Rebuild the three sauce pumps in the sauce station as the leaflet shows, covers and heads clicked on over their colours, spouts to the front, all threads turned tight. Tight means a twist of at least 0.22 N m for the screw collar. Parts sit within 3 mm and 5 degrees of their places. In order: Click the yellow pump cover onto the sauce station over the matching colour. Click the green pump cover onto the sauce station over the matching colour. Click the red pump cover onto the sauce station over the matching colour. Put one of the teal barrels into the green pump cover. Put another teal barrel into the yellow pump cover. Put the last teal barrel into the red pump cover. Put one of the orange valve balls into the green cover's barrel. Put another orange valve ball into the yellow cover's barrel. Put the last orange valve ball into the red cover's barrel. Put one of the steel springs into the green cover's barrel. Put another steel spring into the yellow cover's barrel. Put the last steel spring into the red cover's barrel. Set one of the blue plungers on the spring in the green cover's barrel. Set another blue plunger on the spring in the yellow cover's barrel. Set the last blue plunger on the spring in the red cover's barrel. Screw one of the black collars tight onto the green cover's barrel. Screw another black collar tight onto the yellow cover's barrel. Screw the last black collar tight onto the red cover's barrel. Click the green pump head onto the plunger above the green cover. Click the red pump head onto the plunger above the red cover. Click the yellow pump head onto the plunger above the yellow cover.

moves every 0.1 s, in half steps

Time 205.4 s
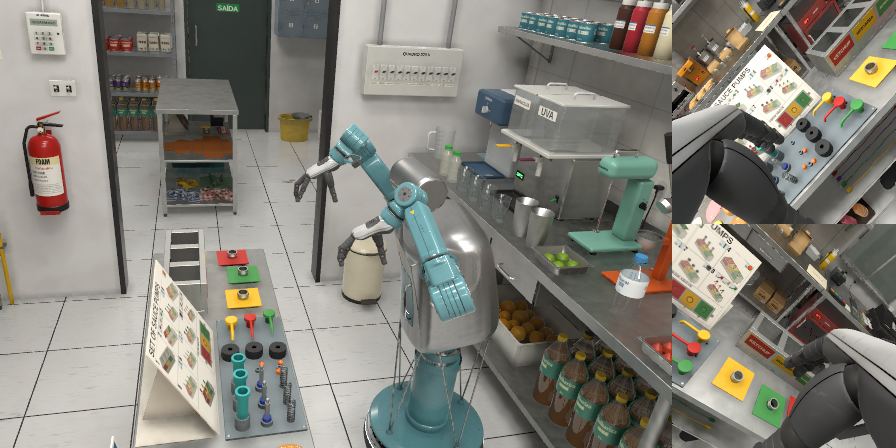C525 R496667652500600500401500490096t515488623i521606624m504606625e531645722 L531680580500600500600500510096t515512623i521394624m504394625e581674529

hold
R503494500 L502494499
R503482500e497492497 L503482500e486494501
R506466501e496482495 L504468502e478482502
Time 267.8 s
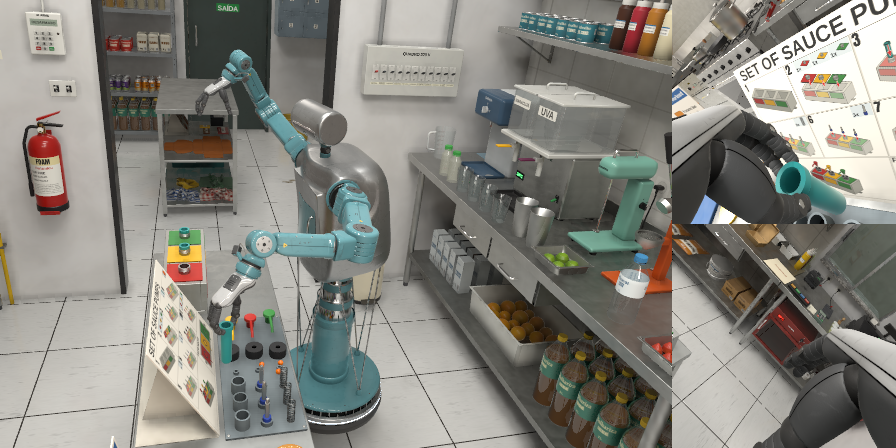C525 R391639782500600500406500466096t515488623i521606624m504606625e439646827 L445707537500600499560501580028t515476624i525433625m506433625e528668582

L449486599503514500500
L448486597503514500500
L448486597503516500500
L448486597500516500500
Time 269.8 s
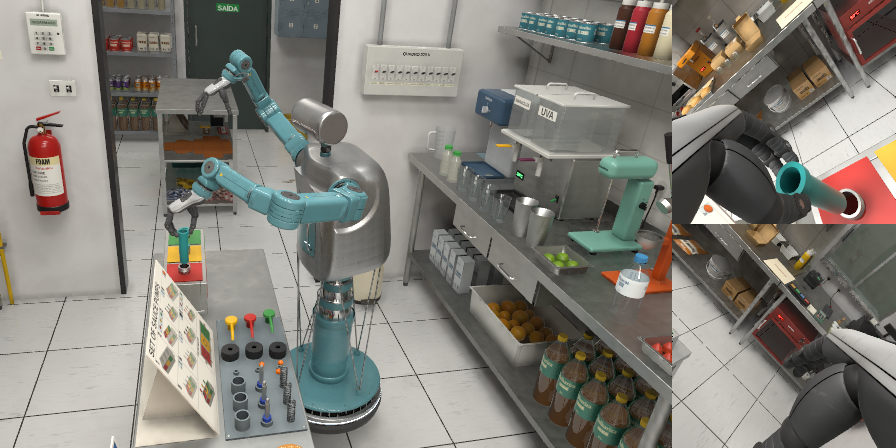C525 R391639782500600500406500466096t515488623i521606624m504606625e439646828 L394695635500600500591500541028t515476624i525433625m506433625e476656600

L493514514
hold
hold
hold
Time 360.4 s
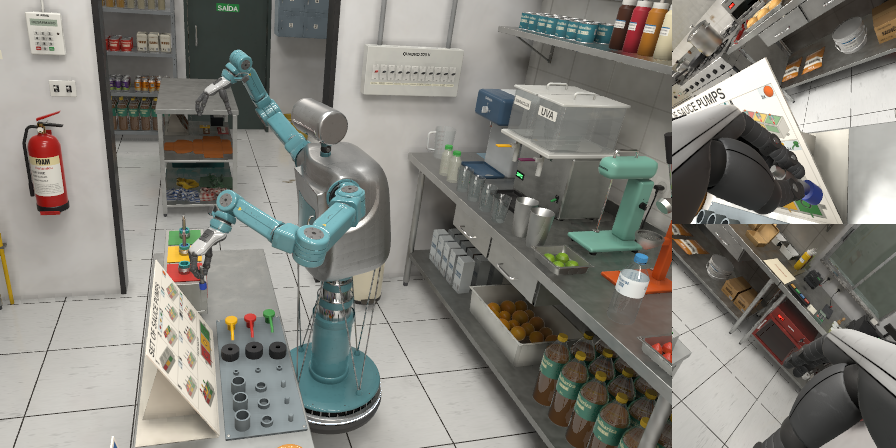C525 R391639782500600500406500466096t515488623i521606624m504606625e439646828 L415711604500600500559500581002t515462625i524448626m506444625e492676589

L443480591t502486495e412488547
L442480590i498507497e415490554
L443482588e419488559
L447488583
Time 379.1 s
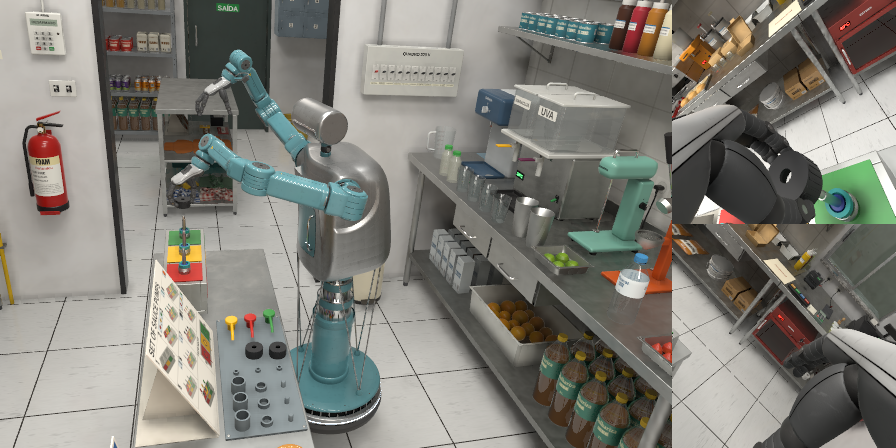C525 R391639782500600500406500466096t515488623i521606624m504606625e439646828 L379697696500600500583500556041t516481624i524425626m506425625e449655656

hold
L499526498
L500552497
L502562499
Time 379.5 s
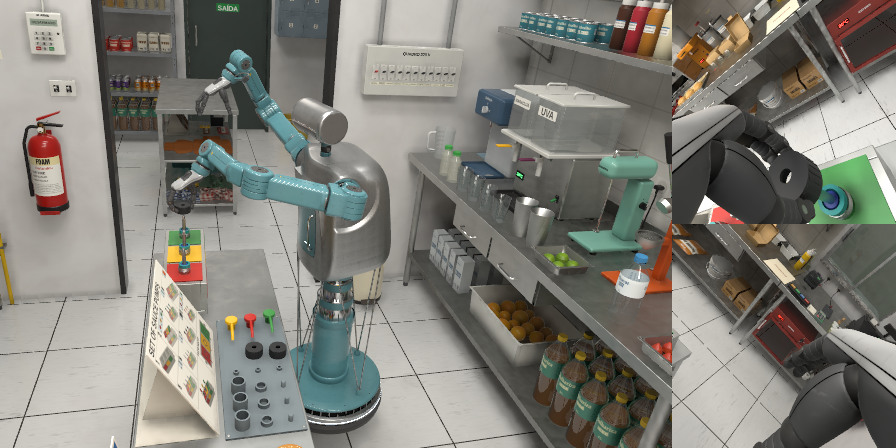C525 R391638782500600500406500466096t515488623i521606624m504606625e439646828 L379702696500600500583500556041t516481624i524425626m506425625e449658655

L502556499
L500546500
L500534500
L500528500
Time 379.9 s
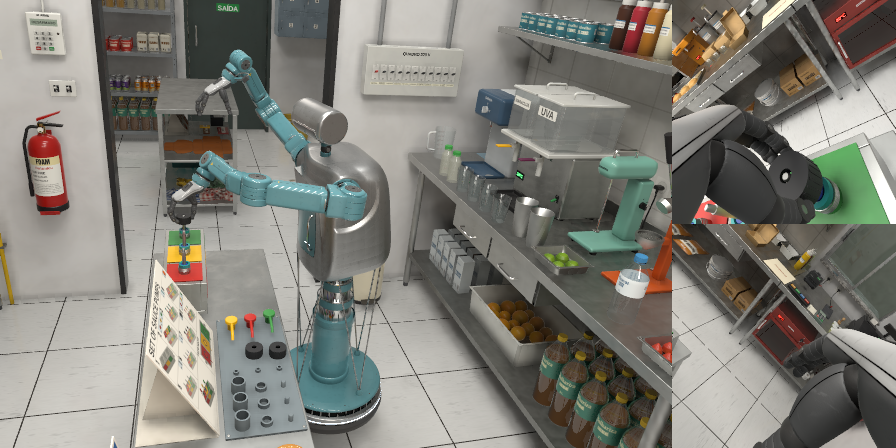C525 R391639782500600500406500466096t515488623i521606624m504606625e439646828 L380713696500600500583500556041t516481624i524425626m506425625e448664654

L499526498
L500530500
L500532500
L500528500
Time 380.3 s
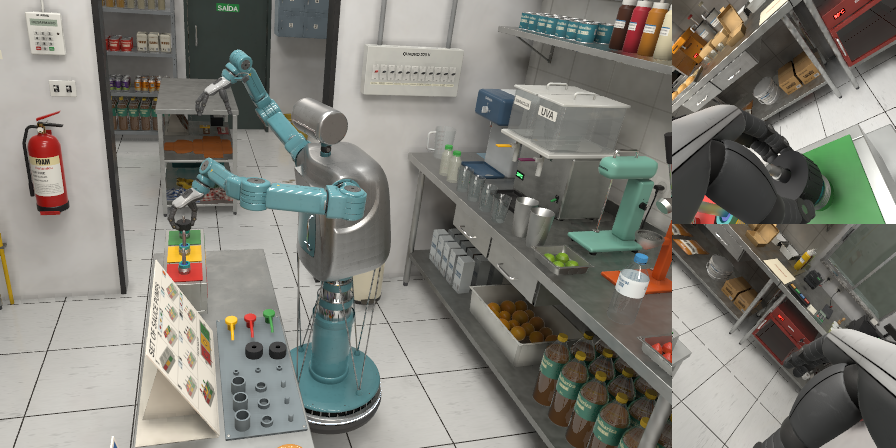C525 R391638782500600500406500466096t515488623i521606624m504606625e439646828 L379720696500600500583500556041t516481624i524425626m506425625e448668654

L500524500e499524498
L500520500
L500516500500506500500
L500508500500534500500
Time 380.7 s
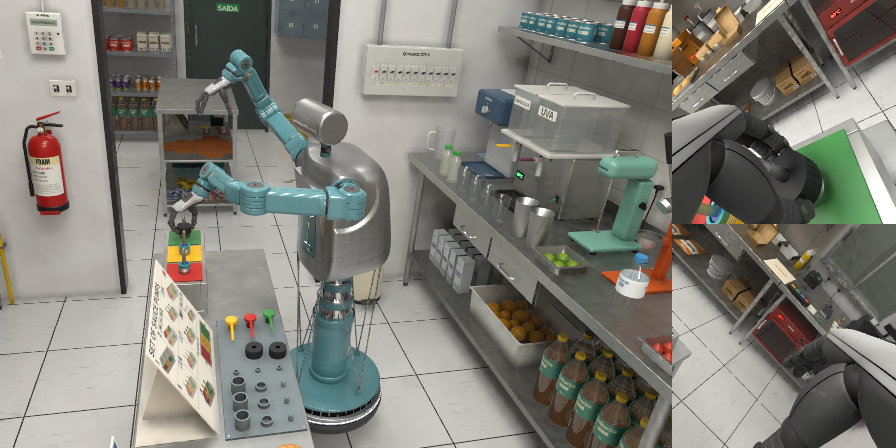C525 R391638782500600500406500466096t515488623i521606624m504606625e439646828 L379722696500600501584500554041t516481624i524425626m506425625e448671653

L500508500500562500500
L499504498500576500500
L499502498500576500500
L499502498500550500500
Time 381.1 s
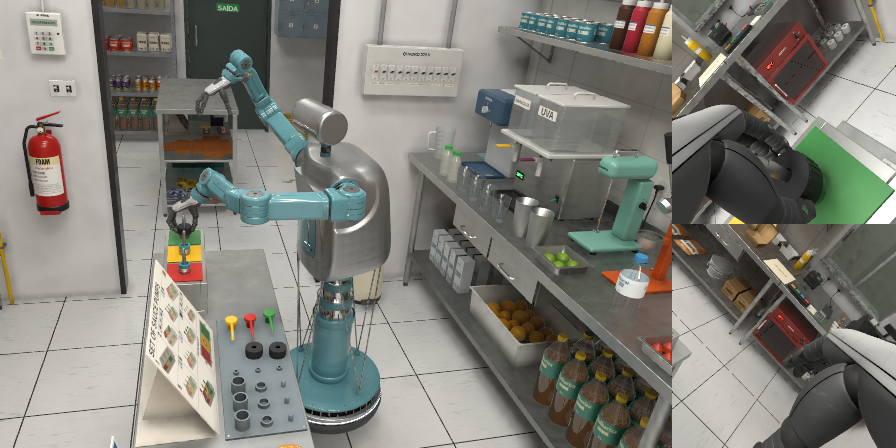C525 R391638782500600500406500466096t515488623i521606624m504606625e439646828 L379723696500600500600500503041t516482624i524425626m506426625e450673640

hold
hold
L500502500502500499500
Lt500482496i498510498m500508498
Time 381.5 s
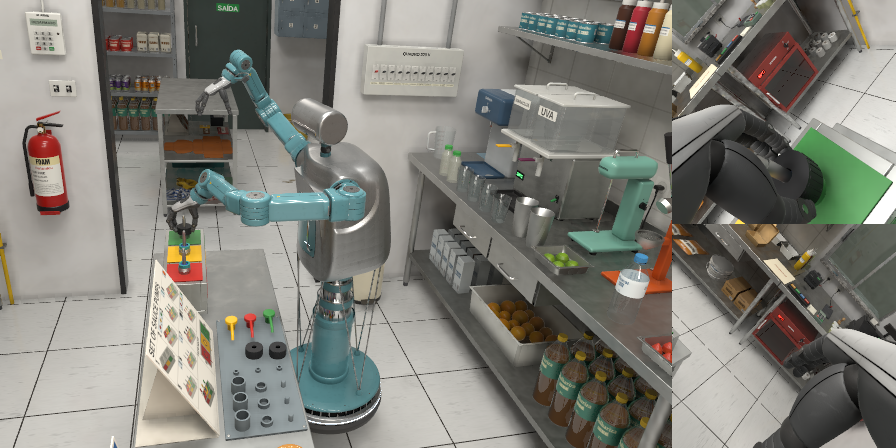C525 R391638782500600500406500466096t515488623i521606624m504606625e439646828 L379723696500600500600500500041t517482624i524425626m506426625e450673638

L500500500t500494499i499503499m500503499
L500498500t500501500i500499500m500499500e500490503
L500496500t500501500m500499500
L500494500t500501500i500498500m500498500
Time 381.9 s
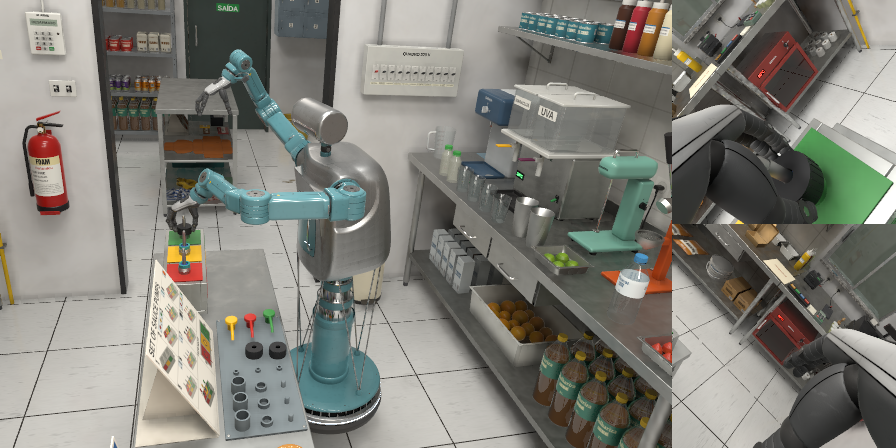C525 R391638782500600500406500466096t515488623i521606624m504606625e439646828 L379723696500600500600500500045t517484624i524423626m506425625e450672638

L497492500t500502500i500498500m500498500
L492492499t500505500i500494500m500494500
L480496488498498501500t499511500i500490500m500489500
L467498476498496501500t499511500
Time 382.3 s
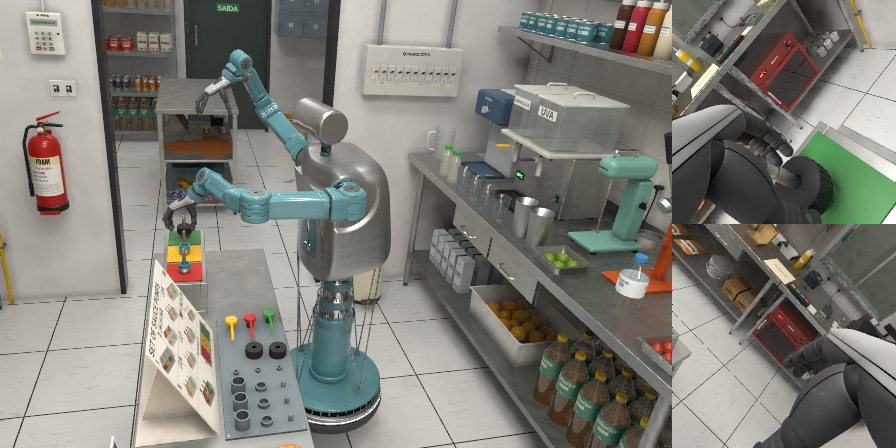C525 R391638782500600500406500466096t515488623i521606624m504606625e439646828 L377722695500600500600500500063t517494624i524415626m506417625e450672639

L461500472500494500500t498508499
L461502478500494500500
L461502491500494500500t499496500
L460500505500494500500t501494500
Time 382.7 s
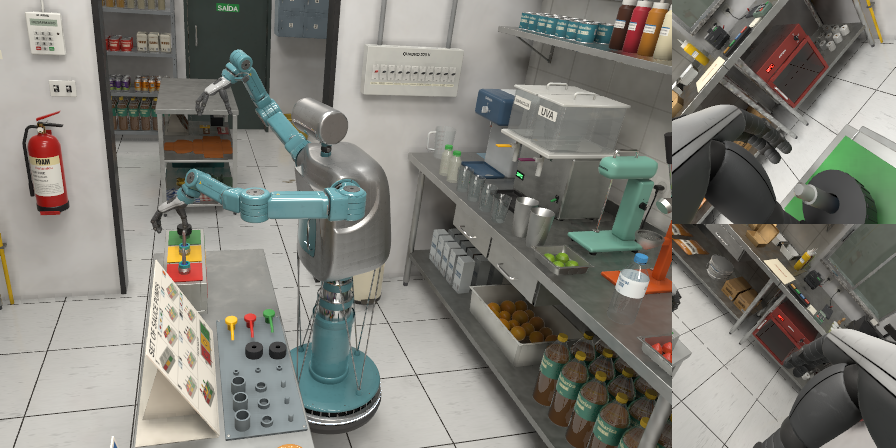C525 R391638782500600500406500466096t515488623i521606624m504606625e439646828 L368722690501600500600499505073t510500623i524412626m506413625e449672643

L466500518t504494501
L476500528500494500500t506494501
L489500537501494502500t509495501
L500502544501494502500t513497501
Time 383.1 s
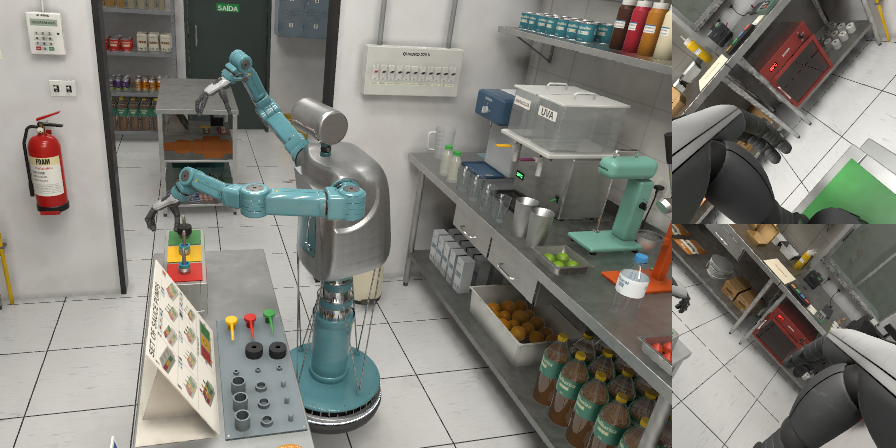C525 R391638782500600500406500466096t515488623i521606624m504606625e439646828 L364722693501600500600499508062t507489624i524412626m506413625e448673653

L514504543501494502500t514503501
L526504535500492500500t513509501
L535506523500492500500t508515501
L538506508500494500500t501518500e500494474
